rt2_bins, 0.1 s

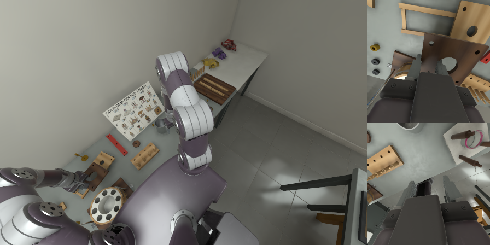R 310 -306 240, 0 1 -100, -24 -97 -1, 70. L 479 272 122, 1 1 -100, 28 -96 0, 37. Base. Head -48 58. Camera -10 -51 962, 36 -39 -85, -74 -67 0

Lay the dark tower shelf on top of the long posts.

0 128 128 128 128 128 128 64 121 114 138 128 128 127 255 128 128 128 128 128
